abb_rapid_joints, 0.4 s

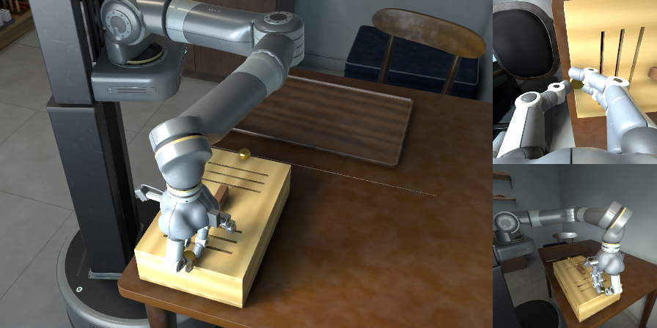R joints 22 86 -90 99 50 110 140, 240 -536 117, 0 2 -100, 43 90 2, 15, tips 0 -17 173, 30 -2 169, 0 22 178, -30 105 172. Torso joints 732. Base. Camera 358 -1231 936, -1 77 -64, 100 3 1
MoveAbsJ [21.8,85.6,-89.8,98.6,50.0,109.5,140.1], vmax, fine, tool0;
g_MoveTo 15.2;
Set_thumb [0.0,-16.7,173.5];
Set_index [30.3,-1.9,169.3];
Set_middle [0.0,21.7,177.7];
Set_ring [-30.3,105.0,171.8];
Set_torso [731.6];
Set_base [0.0,0.0,0.0];

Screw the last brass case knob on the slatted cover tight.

MoveAbsJ [21.2,86.0,-90.2,99.7,50.5,109.8,141.7], vmax, fine, tool0;
g_MoveTo 0.6;
Set_thumb [0.0,6.1,161.9];
Set_index [30.3,6.1,173.7];
Set_middle [0.0,-6.6,165.6];
Set_ring [-30.3,101.8,173.8];
Set_base [-0.1,0.0,0.0];
